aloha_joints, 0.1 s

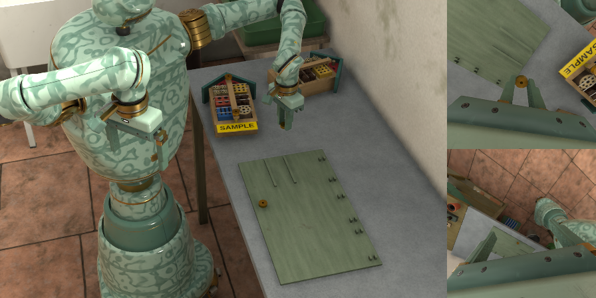R joints 148 42 -112 87 -104 135 -113, 440 -261 456, -1 0 -100, -96 -26 1, 110. L joints 112 73 -112 129 119 -98 -18, 367 314 152, 1 0 -100, -97 22 -1, 25. Torso joints 349. Base. Camera 1196 -760 1262, -53 52 -67, 71 70 -2
[1.962, 1.269, -1.952, 2.248, 2.074, -1.708, -0.309, 0.22, 2.576, 0.727, -1.956, 1.512, -1.813, 2.359, -1.972, 1.00, 0.349, 0.000, 0.000, 0.000]

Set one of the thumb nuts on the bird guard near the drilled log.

[1.991, 1.465, -1.966, 2.328, 2.086, -1.790, -0.213, 0.15, 2.577, 0.727, -1.956, 1.513, -1.814, 2.359, -1.971, 1.00, 0.349, 0.000, 0.000, 0.000]
